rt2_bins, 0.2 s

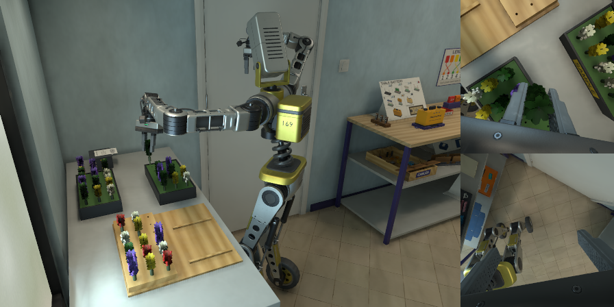R 297 -358 475, 0 0 -100, 0 -100 0, 110. L 463 351 242, -3 26 -96, 99 10 0, 28. Base. Camera -467 1410 839, 41 -81 -41, -89 -45 0

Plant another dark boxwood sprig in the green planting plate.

0 128 128 128 128 128 128 0 146 95 131 128 128 128 213 128 128 128
